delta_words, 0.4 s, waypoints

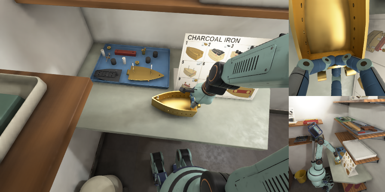R 244 532 292, 1 98 20, 60 -17 78, 2, tips 0 -10 145, 7 -1 143, -9 4 145. Base. Head -7 59. Camera 596, 0 86 52, 100 0 0

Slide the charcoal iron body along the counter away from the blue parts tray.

R right 69 near 8 tipaway 0 open 5t500517490i482495488m521489484 B500500500
